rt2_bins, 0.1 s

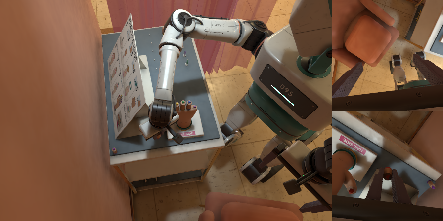R 535 -194 864, -1 -16 -99, 100 -5 0, 20. L 396 194 1076, 0 0 -100, 0 -100 0, 128. Base. Camera 709 115 1742, -26 -37 -89, -80 60 -1

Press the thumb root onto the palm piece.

0 128 130 144 129 127 157 238 128 128 128 128 128 128 0 128 128 128
